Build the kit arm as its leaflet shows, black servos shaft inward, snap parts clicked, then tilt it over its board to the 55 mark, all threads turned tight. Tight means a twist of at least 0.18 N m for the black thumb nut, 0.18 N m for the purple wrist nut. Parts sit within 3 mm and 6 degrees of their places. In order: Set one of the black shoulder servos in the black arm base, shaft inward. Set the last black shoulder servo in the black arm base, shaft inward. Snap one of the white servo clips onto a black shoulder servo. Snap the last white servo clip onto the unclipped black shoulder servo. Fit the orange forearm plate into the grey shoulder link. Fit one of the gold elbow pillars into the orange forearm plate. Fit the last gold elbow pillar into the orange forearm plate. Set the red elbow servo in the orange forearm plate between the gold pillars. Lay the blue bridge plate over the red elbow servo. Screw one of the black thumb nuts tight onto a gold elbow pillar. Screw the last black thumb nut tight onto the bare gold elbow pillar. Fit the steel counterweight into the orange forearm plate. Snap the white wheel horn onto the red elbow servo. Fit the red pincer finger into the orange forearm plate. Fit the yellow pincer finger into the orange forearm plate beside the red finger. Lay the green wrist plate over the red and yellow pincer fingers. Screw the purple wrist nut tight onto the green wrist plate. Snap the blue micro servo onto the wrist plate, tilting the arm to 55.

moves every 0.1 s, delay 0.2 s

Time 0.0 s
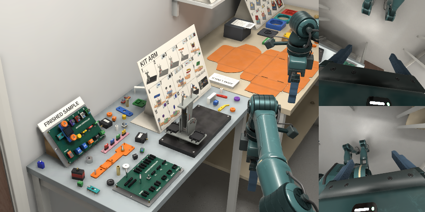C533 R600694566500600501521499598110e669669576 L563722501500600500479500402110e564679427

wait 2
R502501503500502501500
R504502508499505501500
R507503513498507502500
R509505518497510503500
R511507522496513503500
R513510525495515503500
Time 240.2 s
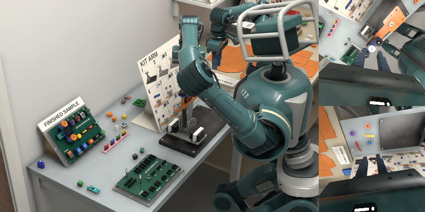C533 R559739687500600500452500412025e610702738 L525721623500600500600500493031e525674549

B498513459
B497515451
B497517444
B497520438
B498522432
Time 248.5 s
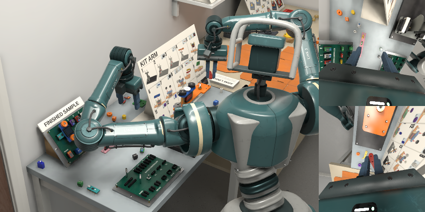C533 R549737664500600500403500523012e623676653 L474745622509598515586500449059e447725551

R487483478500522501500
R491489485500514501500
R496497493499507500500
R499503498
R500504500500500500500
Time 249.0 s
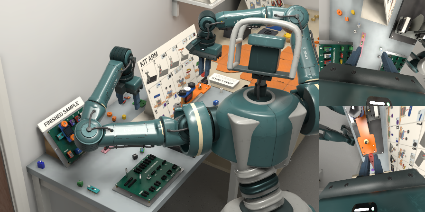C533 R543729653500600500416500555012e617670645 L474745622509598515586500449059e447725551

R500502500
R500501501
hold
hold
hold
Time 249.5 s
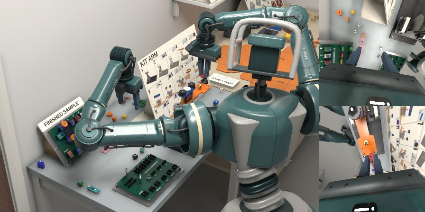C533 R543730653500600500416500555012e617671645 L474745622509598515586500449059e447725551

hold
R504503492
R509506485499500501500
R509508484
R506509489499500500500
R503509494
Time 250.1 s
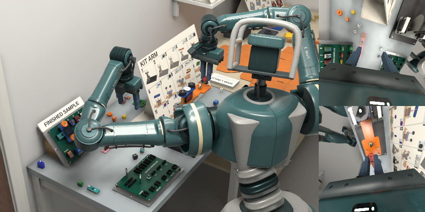C533 R546732649499600500416499555012e621669645 L474745622509598515586500449059e447725551

R501508498
R501507500
R500506500
R500504500
hold
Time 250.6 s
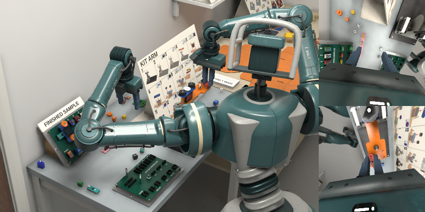C533 R546736647499600499416500555012e621670646 L474745622509598515586500449059e447725551

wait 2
R500501500
R500504500
R500505500
R500505500
hold
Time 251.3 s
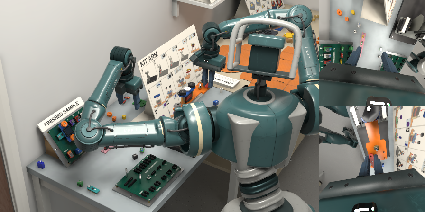C533 R546738647499600499416500555012e621670646 L474745622509598515586500449059e447725551

hold
R500501500500500500510
R500501500500500500507
hold
hold
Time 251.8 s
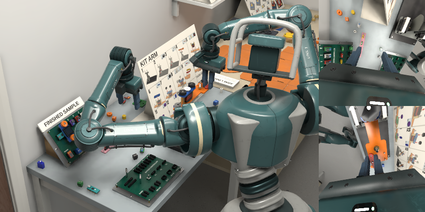C533 R546739647499600499416500555022e621670646 L474745622509598515586500449059e447725551

hold
hold
R502492503
R506484509500500500504
R514482523500502500500
R522488537500503500500
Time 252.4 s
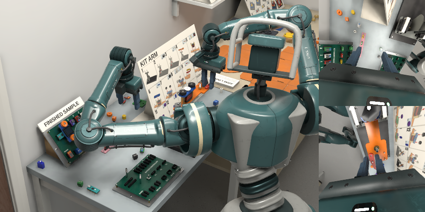C533 R547737648499600499416500555020e622670646 L474745622509598515586500449059e447725551

R526502544500503500500
R526517544500503500500
R525528542501503499500
R523535538501502499500
R518542529500502500500e509516513
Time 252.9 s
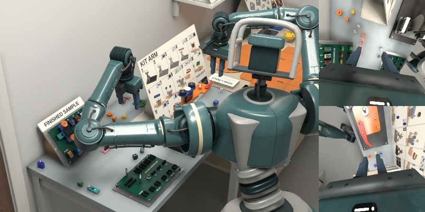C533 R559738669499600499419500559023e633676653 L474745622509598515586500449059e447725551

R513549520
R507551511
R502549504501500500500
R500539500
R500525500
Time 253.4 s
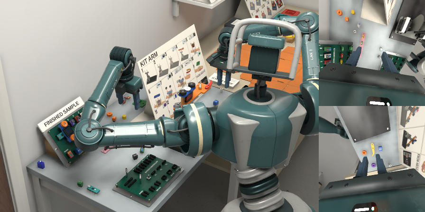C533 R566763681500600499421500561023e634685661 L474745622509598515586500449059e447725551

R500513500
R500506500
hold
R500501500
hold
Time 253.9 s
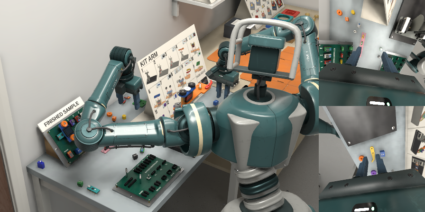C533 R566773681500600500421500561023e633688663 L474745622509598515586500449059e447725551

hold
hold
R498509500
R497518501
R498525501500501500500
R499526500
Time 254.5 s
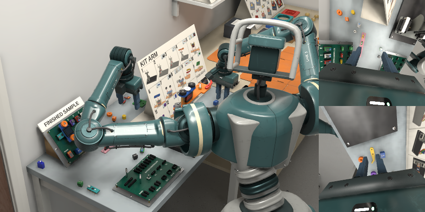C533 R565777681500600500421500561023e631690664 L474745622509598515586500449059e447725551

R500521500500500500500
R500513500e499509505
R500506500e503509505
Re504507504
hold
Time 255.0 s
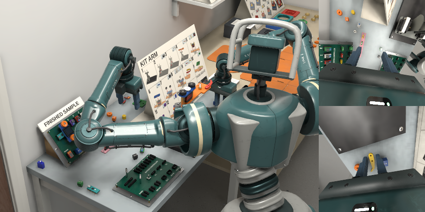C533 R565786681500600500421500562023e629694666 L474745622509598515586500449059e447725551

hold
hold
R500500500500500500476
hold
hold
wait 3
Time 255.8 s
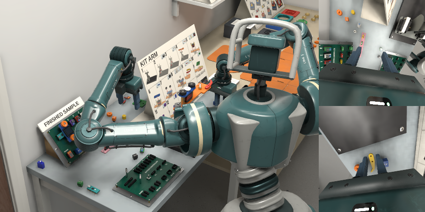C533 R565786681500600500421500562017e630696667 L474745622509598515586500449059e447725551

hold
hold
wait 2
R500490500
R500478500
R500463500
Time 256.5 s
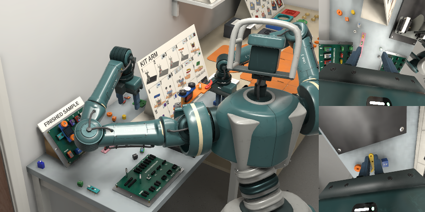C533 R565785681500600500421500562012e631695667 L474745622509598515586500449059e447725551

R500452500
R499446500
R497446498
R492447492500499499500
R487449486500498499500
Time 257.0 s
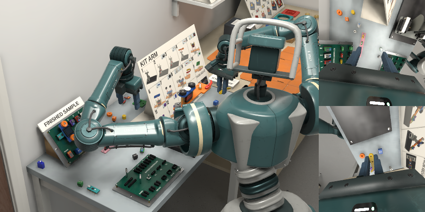C533 R565759681500600500421500562012e635685661 L474745622509598515586500449059e447725551

R480453479500497500500
R475460474500497500500
R472466471500497500500
R472472471500497500500
R478480477500497500500
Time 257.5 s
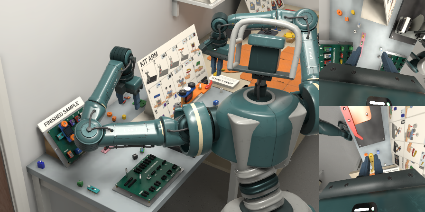C533 R554735668500600500418500557012e627676654 L474745622509598515586500449059e447725551

R485487484
R493496493499499500500
R498502498
R500504500
R500503500
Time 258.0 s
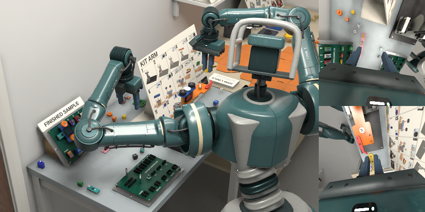C533 R547729661500600499416501555012e621674650 L474745622509598515586500449059e447725551

hold
hold
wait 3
R494502494
R488504487500500501500
R485505483e488497493
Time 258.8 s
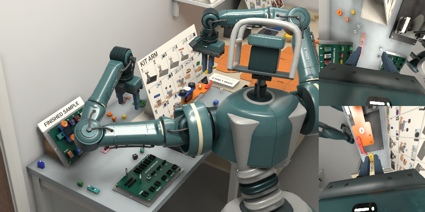C533 R547730661500600499416500555012e620674650 L474745622509598515586500449059e447725551

R485506483500500501500e488497493
R488507487499500501500
R492508491
R496508496
R499508499
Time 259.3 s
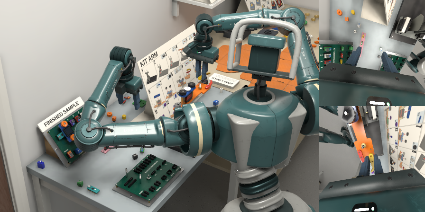C533 R540733653499600499416500555012e615674648 L474745622509598515586500449059e447725551

R500507500
R500506500
hold
hold
hold
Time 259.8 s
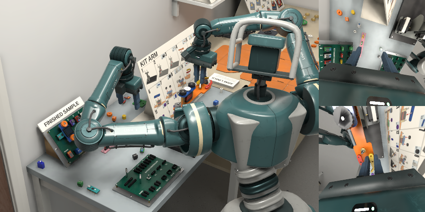C533 R539737652499600499416500555012e614675649 L474745622509598515586500449059e447725551

R500502500
R500504500
R500505500
R500505500
hold
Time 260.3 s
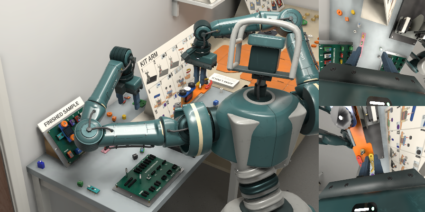C533 R539738652499600499416500555012e614675649 L474745622509598515586500449059e447725551

hold
R500502500500500500510
R500502500500500500507
hold
hold
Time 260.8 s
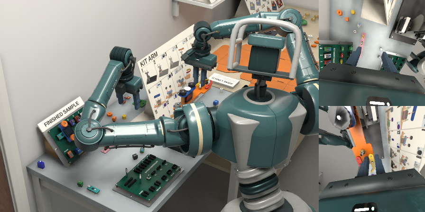C533 R539739652499600499416500555020e614675649 L474745622509598515586500449059e447725551

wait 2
R502490503500497500500 L495500510
R505479506500492500518 L490500521501500499500
R512470513500481500500 L485500533502500499500
R519465519500471500500 L482500541503500499500
R522463524500465500500 L482501546503500498500e501477525
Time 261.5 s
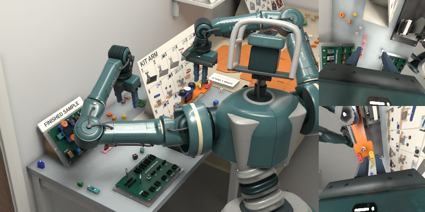C533 R541733654499600499412500547024e617675650 L471745627510598516586500449059e447721555

R524466525500463499500 L483504548503500498500
R525477526500462499500 L489509548503500499500
R525492527500463499500 L496515547503499499500
R526509528501463499500 L504521545504499499500
R526523527501462500500 L511526541504500498500
